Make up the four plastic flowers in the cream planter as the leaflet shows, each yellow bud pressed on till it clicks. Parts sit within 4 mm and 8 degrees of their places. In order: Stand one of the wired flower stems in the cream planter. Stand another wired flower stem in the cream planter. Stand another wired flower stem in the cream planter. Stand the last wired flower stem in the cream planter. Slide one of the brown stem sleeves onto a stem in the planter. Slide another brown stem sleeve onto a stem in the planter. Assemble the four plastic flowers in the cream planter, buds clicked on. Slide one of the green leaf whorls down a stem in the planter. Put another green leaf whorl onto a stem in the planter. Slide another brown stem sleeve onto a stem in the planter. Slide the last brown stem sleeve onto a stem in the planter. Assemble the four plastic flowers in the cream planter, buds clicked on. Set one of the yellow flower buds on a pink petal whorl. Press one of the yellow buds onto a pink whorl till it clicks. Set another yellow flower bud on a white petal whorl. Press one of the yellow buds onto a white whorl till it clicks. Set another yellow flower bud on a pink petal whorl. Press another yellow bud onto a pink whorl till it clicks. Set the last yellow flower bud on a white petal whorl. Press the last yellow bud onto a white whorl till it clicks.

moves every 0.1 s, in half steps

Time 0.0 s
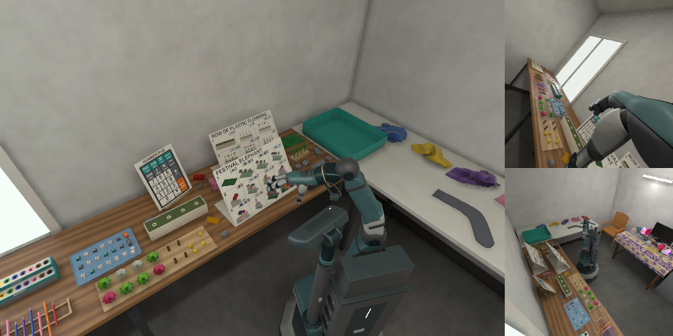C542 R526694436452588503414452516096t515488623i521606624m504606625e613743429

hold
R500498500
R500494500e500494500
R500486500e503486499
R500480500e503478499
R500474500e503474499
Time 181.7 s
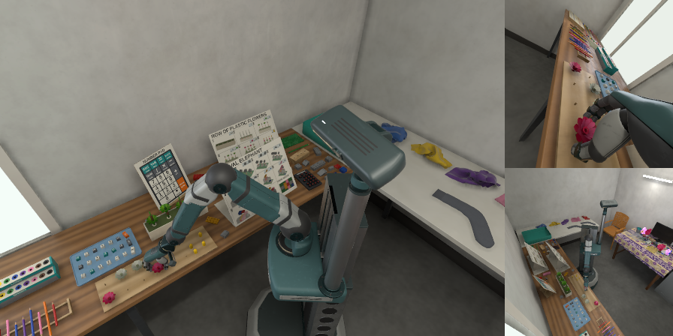C542 R395784423500600500400500502046t515516624i524577625m506578625e474660424

R493442524500504500500
R487436547500510500500
R481436562500512500500
R479438573500514500500
R478438577500514500500
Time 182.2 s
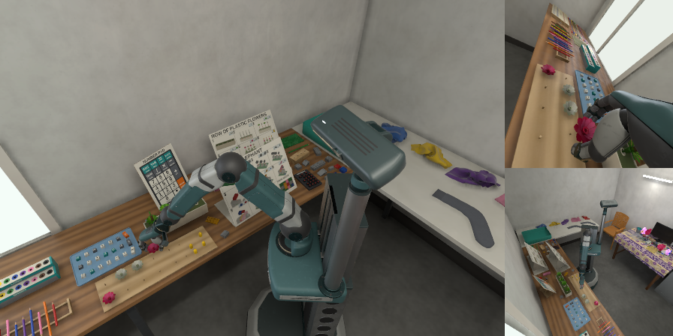C542 R391767437500600500401500513046t515516624i524577625m506578625e482653429

R478438577500514500500
R478436577500514500500
R479436576500512500500
R479434576500512500500
R479434576500512500500
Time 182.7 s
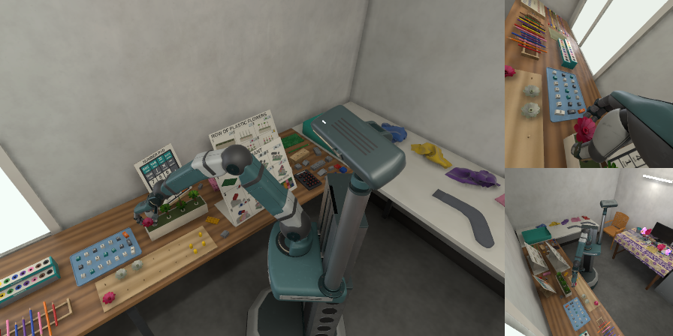C542 R385749458500600500403500525046t515516624i524577625m506577625e487651435

R479438576500512500500
R480442574500510500500
R482452568500510500500
R484468557500508500500
R490494535
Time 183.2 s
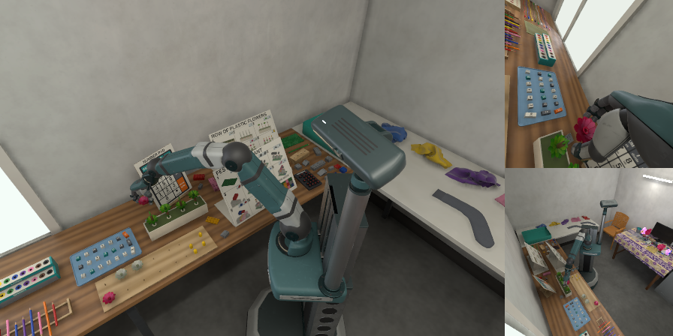C542 R380737475500600500406500534046t515516624i524577625m506578625e486652441

R496514517502502501500
R498516506
R501510503
hold
hold
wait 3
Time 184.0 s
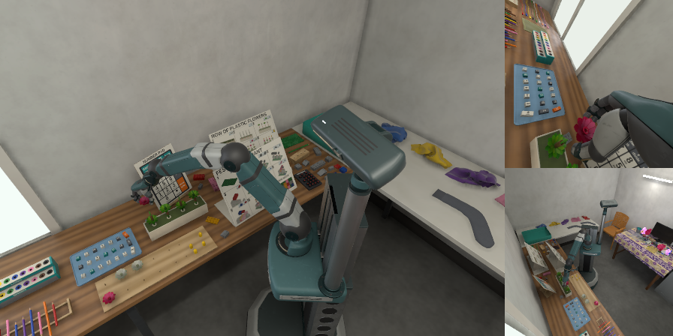C542 R380739476500600500406500534046t515516624i524577625m506578625e485653442

R499518497
R501538496
R499552497
R500552500500500500500
R500540500
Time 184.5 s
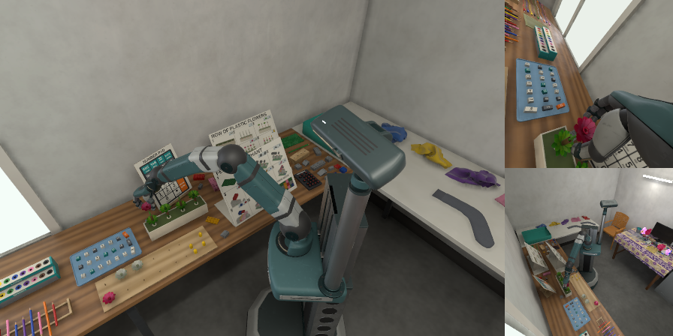C542 R380749476500600500406500534046t515516624i524577625m506578625e482656443

R500528500
R502522501
R502522501
R500524500
R500526500
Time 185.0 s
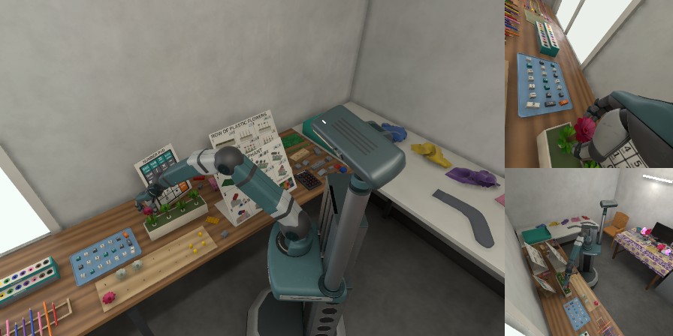C542 R380756476500600500406500534046t515516624i524577625m506578625e480659444

R500522500
R499514502
R500506500
hold
hold
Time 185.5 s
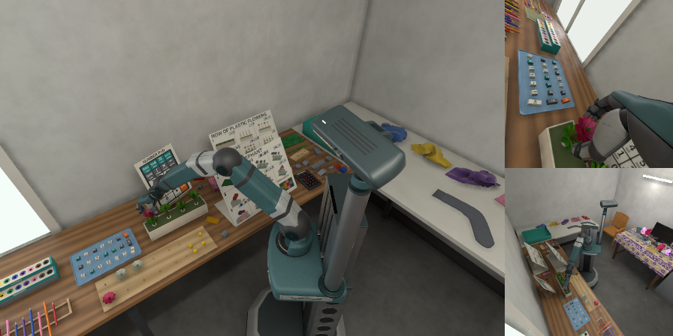C542 R380760476500600500406500534046t515516624i524577625m506577625e478660444

hold
Rt500492500i500508500m500508500
R500498500
R500496500m500506500
R500496500
R500496500
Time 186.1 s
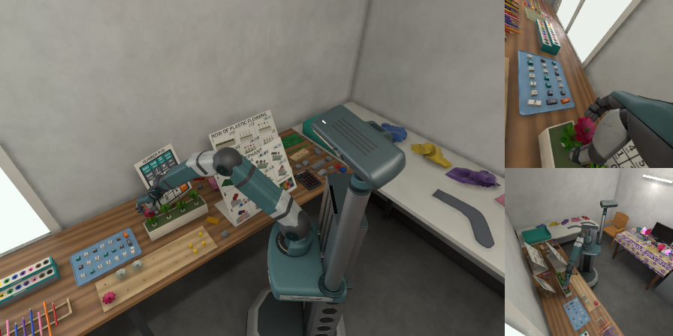C542 R380759476500600500406500534061t515509624i524585625m506585626e479660444

R499494502
R500484500
R500472500
R497458493
R491452482500496500500
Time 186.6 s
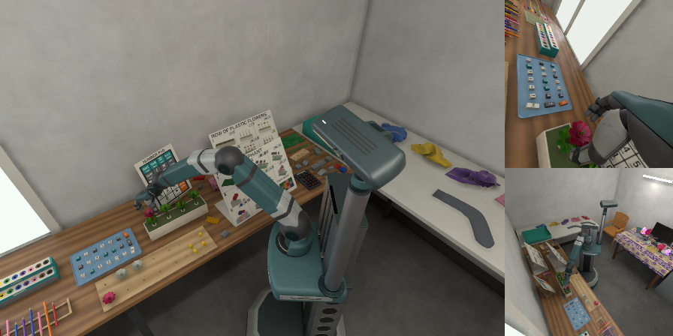C542 R380755476500600500406500534061t515509624i524585625m506585626e481658443

R480476452500490500500
R469508425500486500500
R462530411500484500500
R462538408500484500500
R462540408500484500500
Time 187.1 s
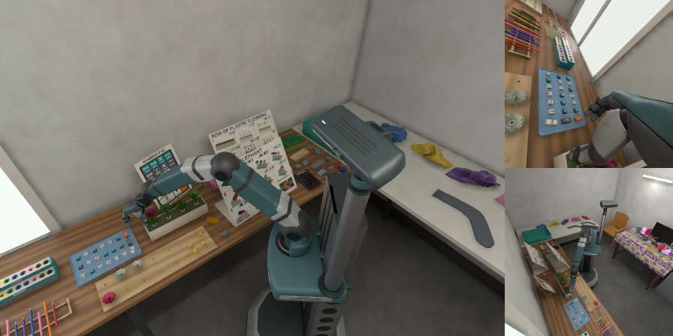C542 R371755456500600500402500522061t515509624i524585625m506585626e476660437

R463542406500484500500
R463542406500484500500
R465540407500484500500
R465540410499486502500
R466540413499486502500
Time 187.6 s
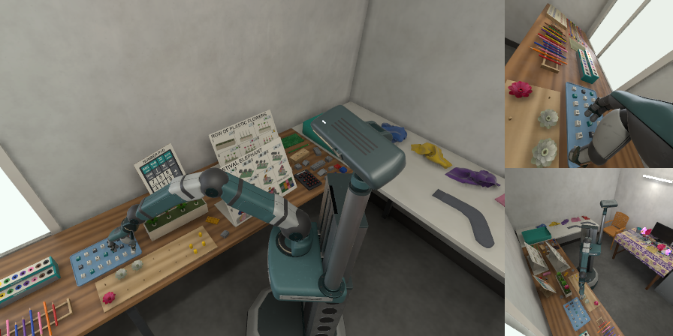C542 R362765434500600500400500508061t515509624i524585625m506585626e467670428

R469540425500488500500
R476542440500490500500
R486536464
R496528485
R501518496
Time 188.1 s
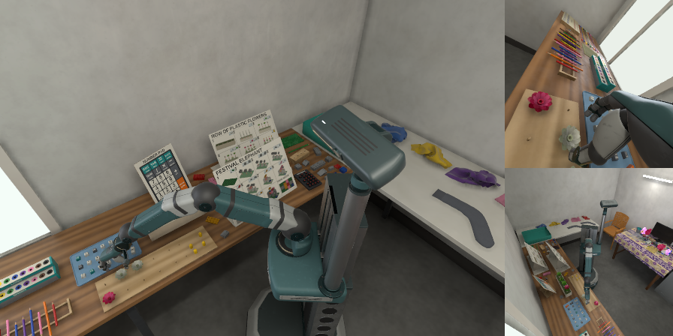C542 R356777419501600500400501499061t515509624i524585625m506585626e461679423

R501510498
hold
hold
R500500500
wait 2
R500508500t500502500
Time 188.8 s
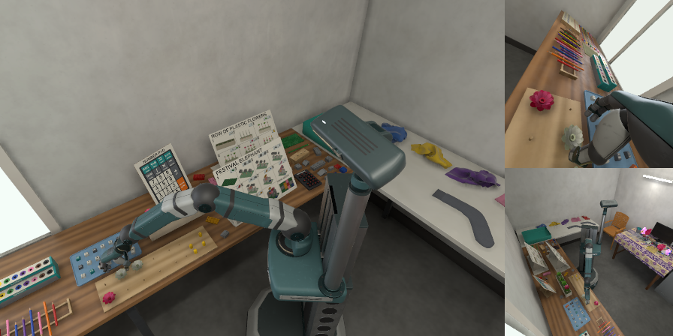C542 R356778418500600500400500499061t515509624i524585625m506585626e460680423

R502518501t500503500i500499500m500499500
R502530501i500497500m500498500
R500538500t500502500i500499500m500499500
R500538500
R500534500t499500500i500499500m500499500
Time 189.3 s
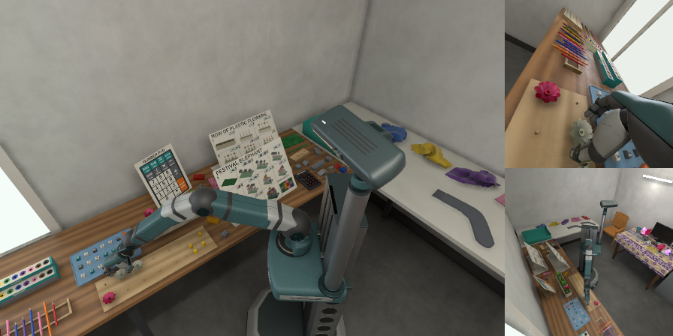C542 R356787418500600500400500500057t515512624i524583625m506584626e458685423

R500522500t500499500
R500514500
R500506500
hold
hold
Rt500505500i500495500m500495500
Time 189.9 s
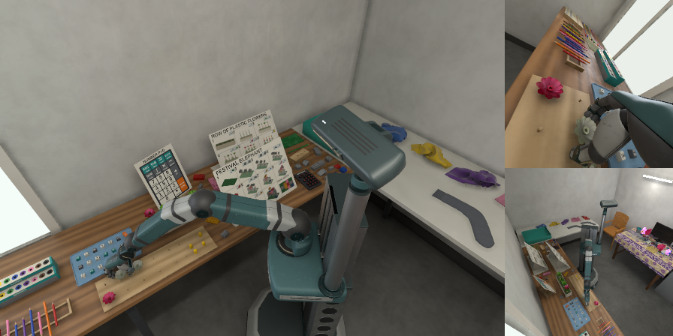C542 R356790418500600500400500500057t515511624i524582625m506583626e457687423

hold
Rt500505500m500495500
Rt500501500i500499500m500499500
Rt500501500i500499500m500499500
hold
hold
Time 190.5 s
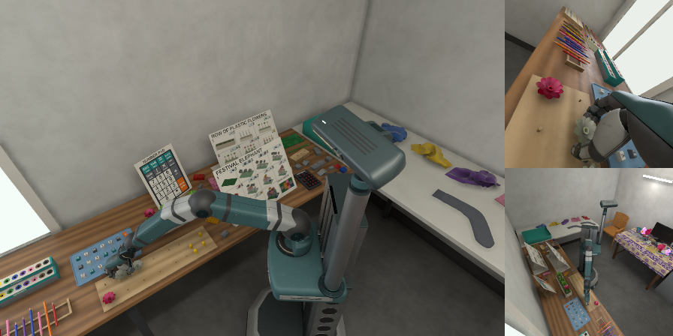C542 R356790418500600500400500500047t515516624i524577625m506577626e457687423

hold
R500494500
R500484500
R502470501
R504454505
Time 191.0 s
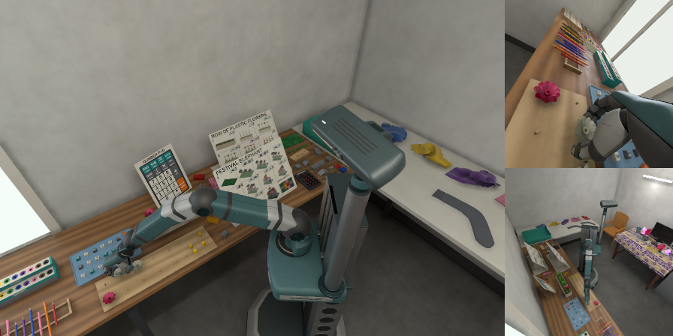C542 R356785419500600500400500500047t515516624i524577625m506577626e458684423

R512442521500504500500
R524436543500508500500
R534436563500510500500
R541440575500512500500
R545444580501514498500
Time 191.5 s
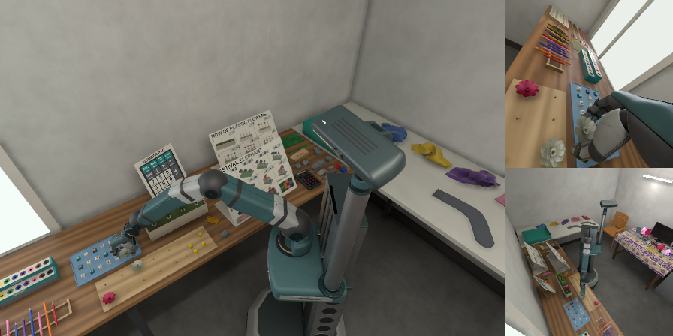C542 R364768433499600500400499508046t515516624i524577625m506577626e467670428

R545446582501514498500
R545446582501514498500
R546446581501514498500
R546444581500514500500
R546442581500516500500
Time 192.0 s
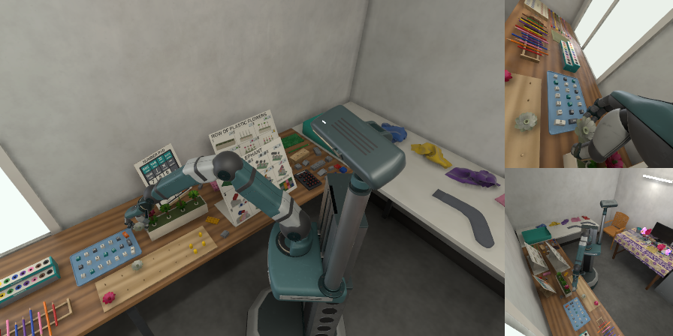C542 R376754453499600500402499520046t515516624i524577625m506577626e479657435

R548442582499516497500
R548446582499516497500
R547448584500516500500
R546450585500516500500
R543462581501516498500
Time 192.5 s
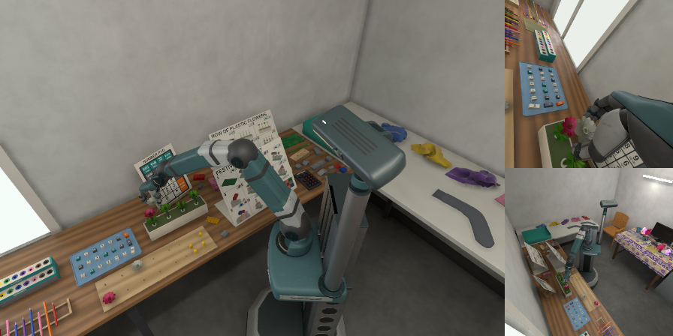C542 R390738477500600500407500537046t515516624i524577625m506577626e491648440

R539474573501514498500
R530492555500510500500
R516512530500506500500
R505520513
R501514506
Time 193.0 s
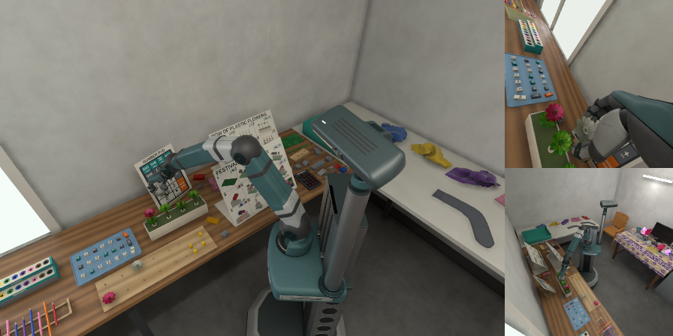C542 R395739486500600500410500543046t515516624i524577625m506577626e494647443

R501506503
R502502501
hold
hold
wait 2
R498518499
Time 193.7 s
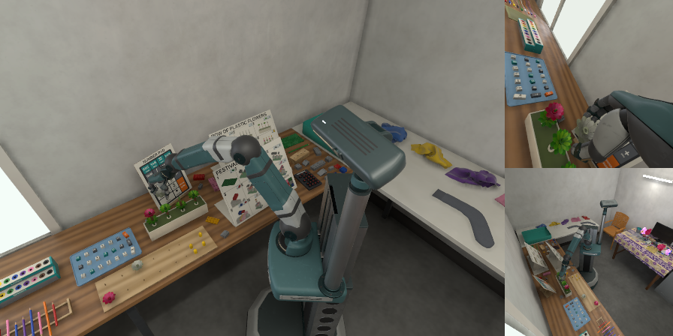C542 R395740487500600500410500543046t515516624i524577625m506577626e494648443

R497538498
R496550499
R499552502
R500540500
R501528498
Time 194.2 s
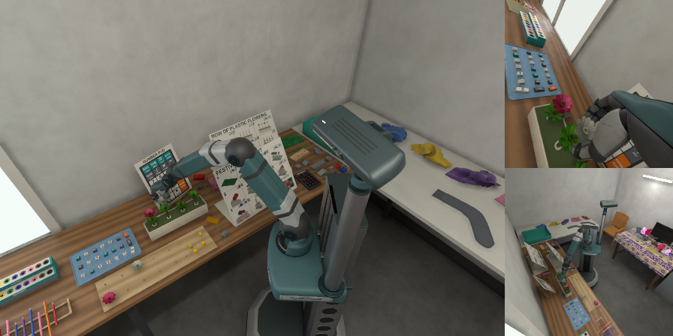C542 R394752487500600500410500543046t515516624i524577625m506577626e489651445

R501522498
R502522501
R502524501
R502526501
R502522501
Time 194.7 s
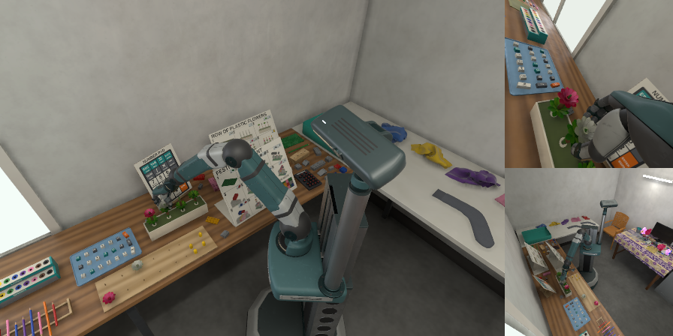C542 R395758487500600500410500543046t515516624i524577625m506577626e487653447

R502514501
R502506501
hold
hold
R500498500t500494500i500506500m500506500
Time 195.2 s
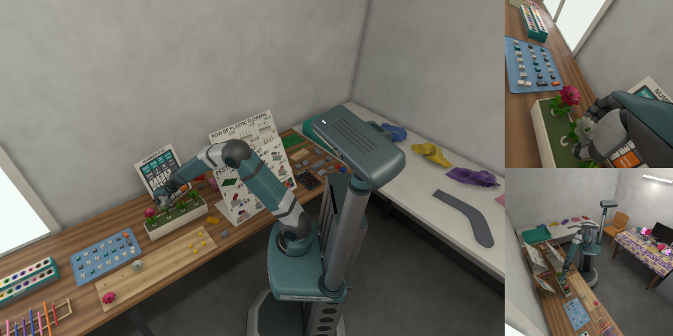C542 R395760487500600500410500543046t515516624i524577625m506577626e486654447

Rt500493500i500508500m500508500
R500496500
hold
R500498500
R500496500
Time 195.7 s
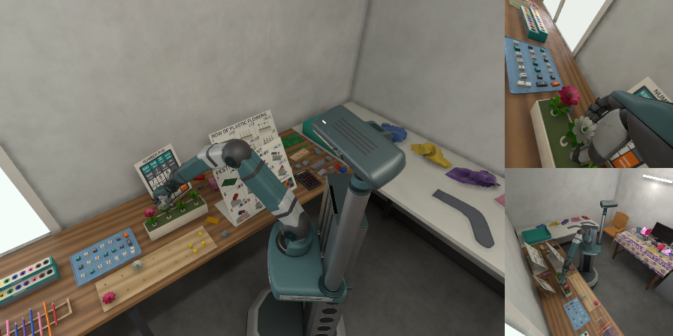C542 R395759487500600500410500543061t515509624i524585625m506585626e487654447

R500484500
R499468497
R497454491500498500500
R489446478500496500500
R473460447500490500500
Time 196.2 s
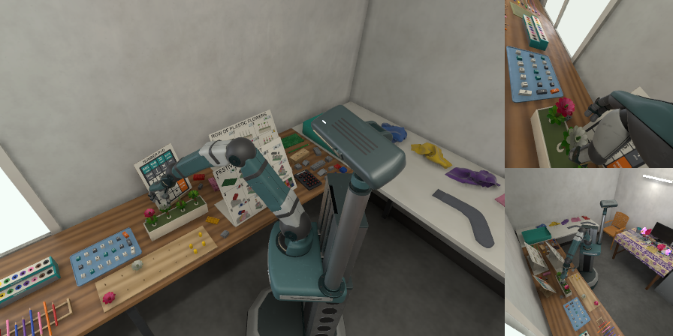C542 R393748483500600500409500541061t515509624i524585625m506585626e490651444

R462482418500484500500
R457502404500480500500
R456514402500480500500
R458528403500482500500
R460542404500482500500
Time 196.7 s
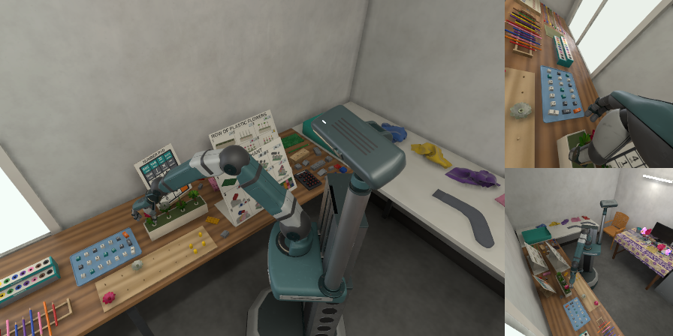C542 R382752458500600500403500524061t515509624i524585625m506585626e485652437

R462554408500484500500
R464558412499484502500
R466560413499484502500
R469560415500486500500
R474560428500488500500
